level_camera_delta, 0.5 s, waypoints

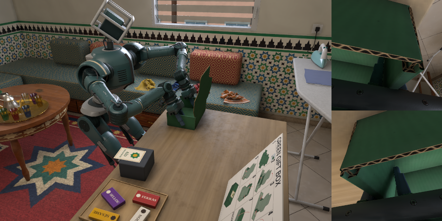R 82 691 1169, 47 86 -20, 40 0 92, 29. L 168 701 1375, 45 87 -19, 39 0 92, 14. Base. Camera 725, -1 47 88, 100 2 0

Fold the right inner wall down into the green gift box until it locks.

R497501491500500501487 L500511500501500499499 B500500500
